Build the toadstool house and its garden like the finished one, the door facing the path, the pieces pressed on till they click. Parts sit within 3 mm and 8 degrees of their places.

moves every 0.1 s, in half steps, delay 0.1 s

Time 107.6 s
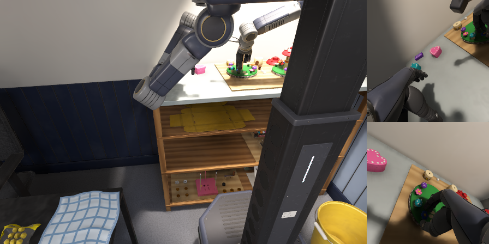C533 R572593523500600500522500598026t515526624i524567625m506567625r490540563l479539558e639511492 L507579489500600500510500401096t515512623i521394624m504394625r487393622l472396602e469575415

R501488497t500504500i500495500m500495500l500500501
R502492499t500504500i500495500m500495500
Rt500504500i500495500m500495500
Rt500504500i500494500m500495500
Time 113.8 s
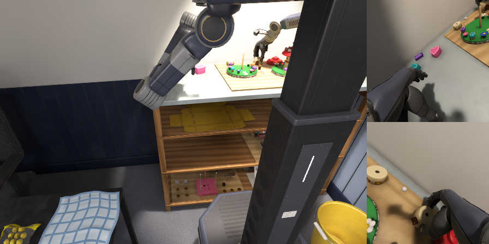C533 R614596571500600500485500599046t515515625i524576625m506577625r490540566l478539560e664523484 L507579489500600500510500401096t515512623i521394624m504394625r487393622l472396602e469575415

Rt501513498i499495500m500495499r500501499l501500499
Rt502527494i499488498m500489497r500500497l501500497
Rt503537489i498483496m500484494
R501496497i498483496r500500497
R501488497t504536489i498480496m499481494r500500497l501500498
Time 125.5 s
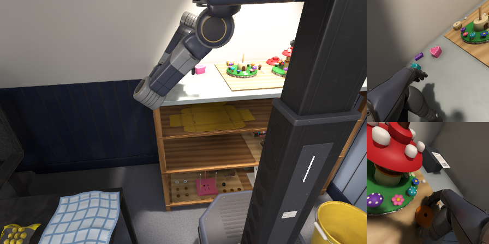C533 R658601500500600500583500556059t515510624i523584626m506585625r490541566l478539559e697526442 L507579489500600500510500401096t515512623i521394624m504394625r487393622l472396602e468575415

R501498497t500505500m500495500
Rt500504500i500495500m500495500
Rt500499500i501500500m500495500
Rt500502500i500499500m500499500
R500500500t500505499r500500498l501500498
R507500507t500507499i500498499m500500499r500500497
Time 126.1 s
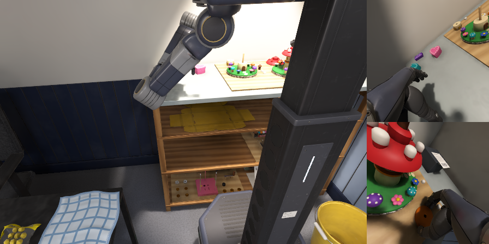C533 R658601500500600500583500556052t515512625i524579626m506578626r490541566l478539559e697526442 L507579489500600500510500401096t515512623i521394624m504394625r487393622l472396602e468575415

R515498516m500498499l501500497
R526498526t500504500i500497500r500500497l500501498
R535500532m500497500r500500497
R543500529l500501499e501488494
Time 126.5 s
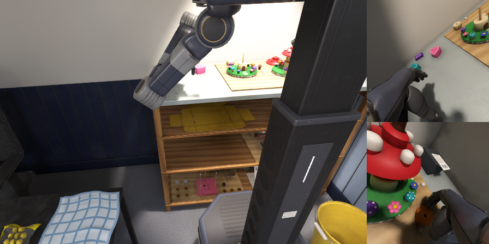C533 R662601504500600500583500556049t515515624i524578625m506579625r490541563l479539556e697526441 L507579489500600500510500401096t515512623i521394624m504394625r487393622l472396602e468575415

R545500525
R548500519
R548500514t500505500i500498500m500498500r500501499
R542500509
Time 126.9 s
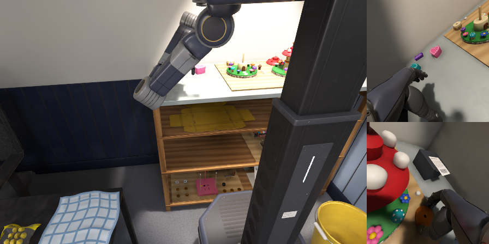C533 R672601510500600500583500556049t515514624i524577626m506578625r490541561l479540555e698524439 L507579489500600500510500401096t515512623i521394624m504394625r487393622l472396602e469575415

R529500505t500504500e502494492
R516500502t500501500i500499500m500499500r500499500e501494497
Rt500499500i500501500m500501500e500500500
R501502497t500498500i500503500m500503500
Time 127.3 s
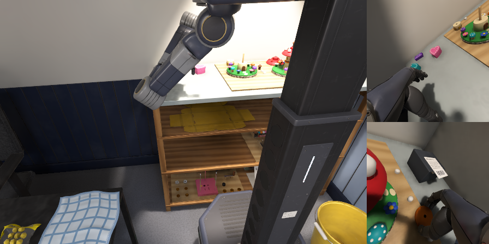C533 R678601512500600500583500556049t515514624i524577626m506578625r490541560l479540555e699522436 L507579489500600500510500401096t515512623i521394624m504394625r487393622l472396602e469575415

Rt500496500i500504500m500504500
Ri500504500m500504500
Rm500502500
Rt500500499i500502500m500501500r500500502l500500501
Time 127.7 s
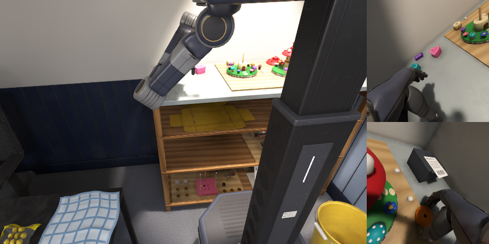C533 R679601512500600500583500556056t515510624i524581626m506581625r490540561l479540555e699523436 L507579489500600500510500401096t515512623i521394624m504394625r487393622l472396602e469575415

Rt500501500m500501500l500500502
Rr500501503
Rr500500502l500500502
Rr500500502
Rr500500502
Rt500501500m500499500r500500502l501499502
R499500498498500504500l500499501
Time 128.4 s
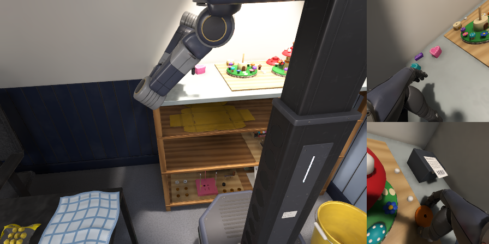C533 R679601512500600500583500556057t515511624i524582626m506583625r490541565l478540558e699523436 L507579489500600500510500401096t515512623i521394624m504394625r487393622l472396602e469575415

R499502498497500507500
R501502497497500507500
R501502497496500505500
R501502497498500504500l501500500
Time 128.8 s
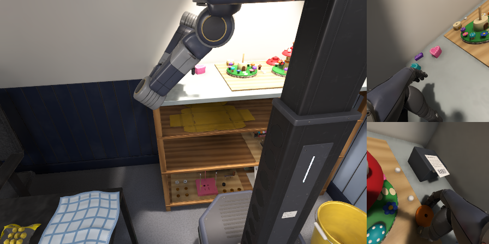C533 R678602511496600497583505556056t515511624i524582626m506582625r490540566l478539559e699523435 L507579489500600500510500401096t515512623i521394624m504394625r487393622l472396602e469575415

R499500498499500503500
R501502497499500503500
R501504497498500501500
R499502498498500501500
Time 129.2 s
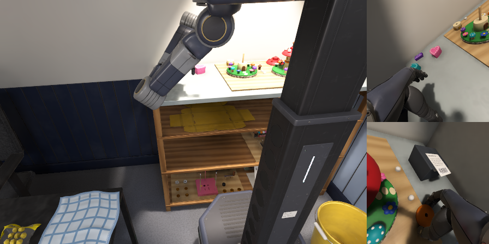C533 R679602511493600496583507556056t515511624i524582626m506582625r490540566l479539559e699523435 L507579489500600500510500401096t515512623i521394624m504394625r487393622l472396602e469575415

R499502498
hold
Rt500504500i500496500m500496500
Rt500505500i500495500m500495500
Ri500495500m500495500
